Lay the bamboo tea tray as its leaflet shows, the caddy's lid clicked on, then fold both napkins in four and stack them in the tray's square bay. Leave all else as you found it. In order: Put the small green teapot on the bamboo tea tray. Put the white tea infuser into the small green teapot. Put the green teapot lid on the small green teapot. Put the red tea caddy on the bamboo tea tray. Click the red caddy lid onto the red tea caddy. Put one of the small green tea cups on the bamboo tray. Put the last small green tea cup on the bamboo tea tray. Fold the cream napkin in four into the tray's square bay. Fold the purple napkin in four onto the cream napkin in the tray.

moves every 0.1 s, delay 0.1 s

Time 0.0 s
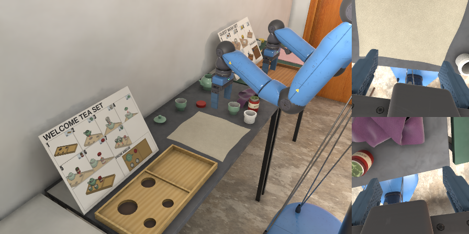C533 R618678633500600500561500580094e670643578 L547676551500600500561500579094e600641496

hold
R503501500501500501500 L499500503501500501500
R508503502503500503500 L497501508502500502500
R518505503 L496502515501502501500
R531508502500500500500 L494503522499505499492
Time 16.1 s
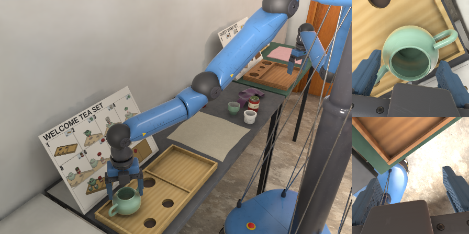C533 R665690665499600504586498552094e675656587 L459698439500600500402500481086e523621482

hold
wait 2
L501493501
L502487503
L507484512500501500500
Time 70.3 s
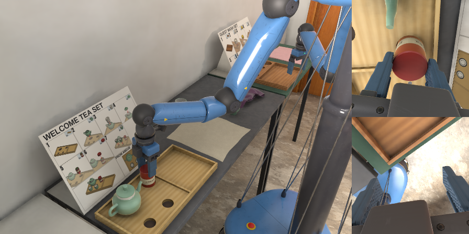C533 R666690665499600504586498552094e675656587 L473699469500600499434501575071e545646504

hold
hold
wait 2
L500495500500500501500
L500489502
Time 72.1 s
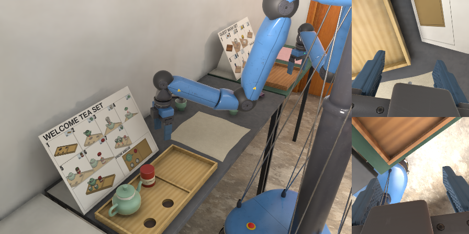C533 R666690665499600504586498552094e675656587 L487693525498600499456500590075e566655523

L511506551501507498500
L511505551500508499500
L511504551500508499500
L512504551501507499500
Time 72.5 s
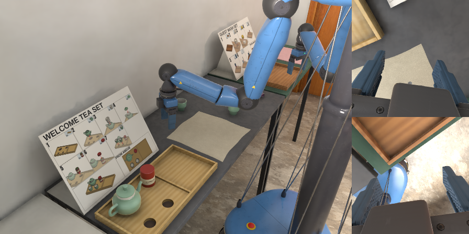C533 R666690665499600504586498552094e675656587 L493695547499600498467501594075e568655527

L512503551501507500500
L512503552501507500500
L511503552501507500500
L512503551501508500500
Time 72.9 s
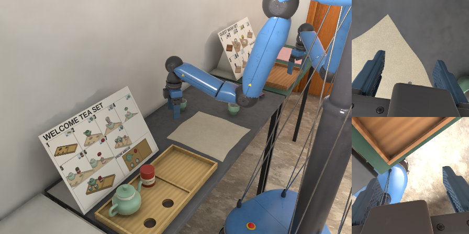C533 R666690665499600504586498552094e675656587 L499696570499600499477501597075e567654532

L512503551501508500500
L511502551501507500500
L510502547501506500500
L509503542500506500500
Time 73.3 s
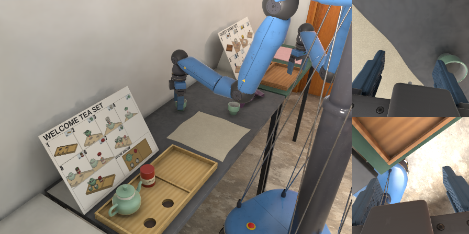C533 R666690665499600504586498552094e675656587 L504697589499600499487501599075e564652540

L507503534500505500500
L506502527501504500500
L504501520
L503500515
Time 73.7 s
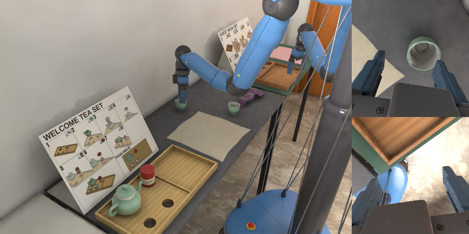C533 R666691665499600504586498552094e675656587 L507699604499600499493501600075e561650546

L502501508
hold
hold
hold
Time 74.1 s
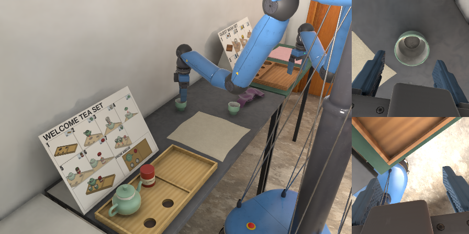C533 R666691665499600504586498552094e675656587 L508699606499600499493501600075e561650547

hold
L497505500
L495511500501500499500
L494516500
L496519500
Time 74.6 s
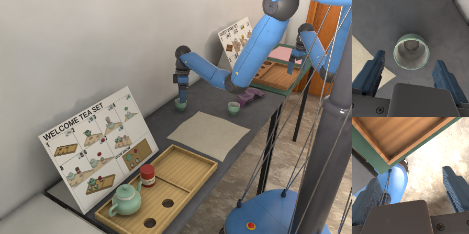C533 R666691665499600504586498552094e675656587 L506702606500600500493500600075e560650547

L498517500
L499513500
L500507500
hold
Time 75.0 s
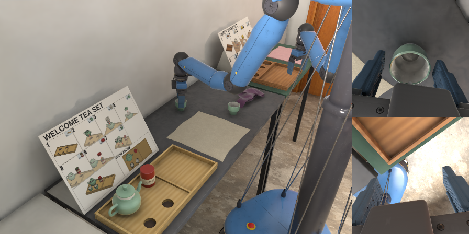C533 R666690665499600504586498552094e675656587 L505709606500600500493500600075e560649548

hold
L500499500500501500473
hold
L500500500
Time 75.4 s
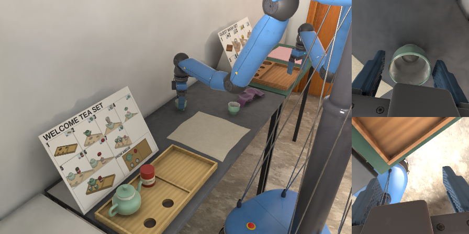C533 R666690665499600504586498552094e675656587 L505709606500600500494500600074e560649548

hold
hold
hold
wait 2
L500493499
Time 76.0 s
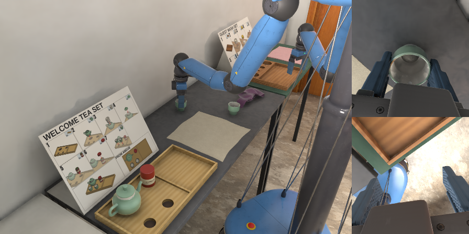C533 R666691665499600504586498552094e675656587 L505709606500600500494500600056e560649548

L500486496
L499482483
L499482467
L498485455
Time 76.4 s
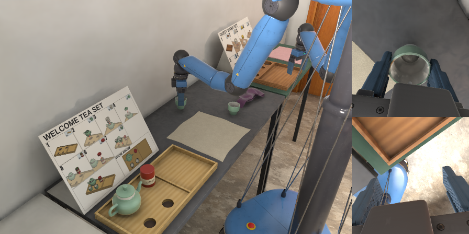C533 R666691665499600504586498552094e675656587 L505702596500600501494499600056e562651543

L498490448
L498494445
L498496445
L498496445
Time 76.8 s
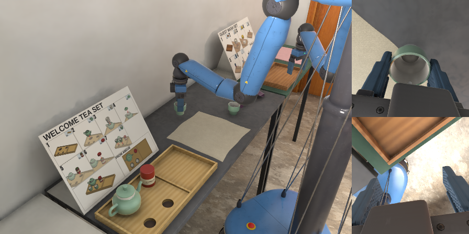C533 R666690665499600504586498552094e675656587 L504699575500600501494499600056e569655531

L497496445
L497496445
L497496445
L497496445
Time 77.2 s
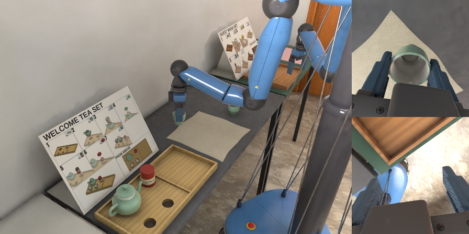C533 R666690665499600504586498552094e675656587 L502697551500600501494499600056e576656525

L496496445
L496496445
L496496445
L495496445
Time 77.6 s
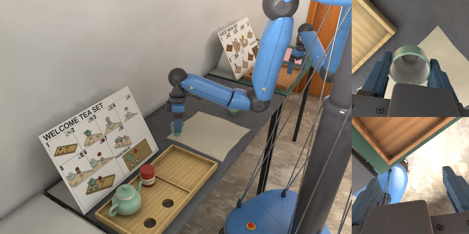C533 R666690665499600504586498552094e675656587 L500696527500600501494499600056e578656522

L494496445
L494497444499500501500
L493497444
L492497445
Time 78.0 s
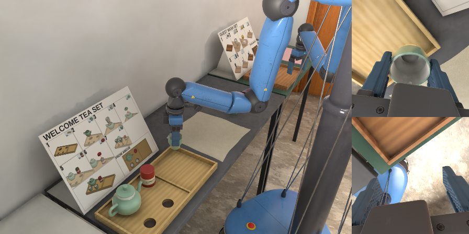C533 R666690665499600504586498552094e675656587 L497694500499600501494499600056e573656520

L493497445499500499500
L492497445
L490498445
L489499445
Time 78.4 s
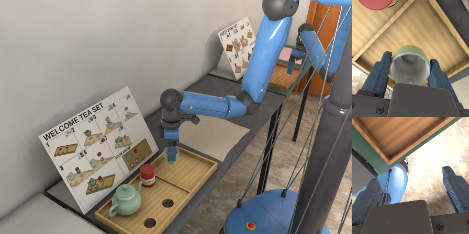C533 R666690665499600504586498552094e675656587 L493693476500600501494499600056e564654513

L489499445
L488500445
L487502445
L486504446
